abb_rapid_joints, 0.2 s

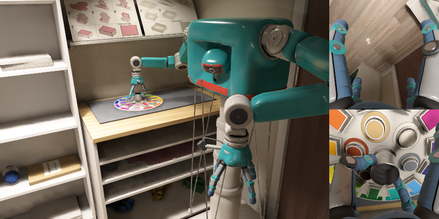R joints -20 52 25 97 55 -95 42, 226 -633 64, 0 -1 -100, 54 -84 1, 38, tips 0 -25 123, 89 0 115, 0 26 123, -89 0 114. L joints 22 80 -39 116 -106 78 -50, 343 424 108, 0 0 -100, 0 -100 0, 126, tips 0 73 123, 73 0 123, 0 -73 123, -73 0 123. Torso joints 527. Base. Camera 753 869 550, -40 -85 -35, -90 44 -4
T_ROB_R: MoveAbsJ [-20.0,51.7,25.1,97.1,55.2,-94.7,42.1], vmax, fine, tool0;
T_ROB_R: g_MoveTo 38.0;
T_ROB_R: Set_thumb [0.0,-25.4,123.3];
T_ROB_R: Set_index [88.6,0.0,114.6];
T_ROB_R: Set_middle [0.0,26.0,123.1];
T_ROB_R: Set_ring [-88.8,0.0,114.1];
T_ROB_L: MoveAbsJ [22.1,79.8,-39.3,116.4,-106.0,77.6,-50.4], vmax, fine, tool0;
T_ROB_L: g_MoveTo 126.1;
T_ROB_L: Set_thumb [0.0,72.7,123.1];
T_ROB_L: Set_index [72.8,0.0,123.1];
T_ROB_L: Set_middle [0.0,-72.8,123.1];
T_ROB_L: Set_ring [-72.8,0.0,123.1];
Set_torso [527.2];
Set_base [0.0,0.0,0.0];

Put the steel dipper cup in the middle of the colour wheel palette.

T_ROB_R: MoveAbsJ [-20.1,51.5,25.0,97.1,55.0,-94.5,42.0], vmax, fine, tool0;
T_ROB_R: g_MoveTo 23.5;
T_ROB_R: Set_thumb [0.0,-22.4,121.9];
T_ROB_R: Set_index [88.5,0.0,114.7];
T_ROB_R: Set_middle [0.0,20.5,121.4];
T_ROB_R: Set_ring [-88.5,0.0,114.4];
